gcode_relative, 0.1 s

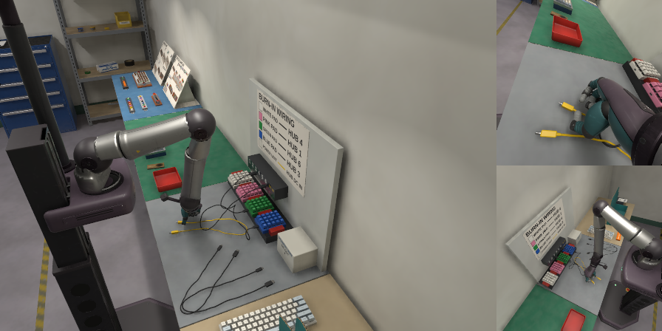R 331 108 821, -22 10 -97, 45 89 -1, 11, tips 18 29 106, 17 65 108, 7 44 74, -10 40 66, -22 39 59. Base. Camera 150 -1076 1838, 31 78 -54, 92 -38 -2

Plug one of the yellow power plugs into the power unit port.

G91 G1 X0.1 Y0.2 Z-5.9 A0.2 B-0.1 C0.0 S2.9
M100 (ring) 0.1 0.5 -1.3
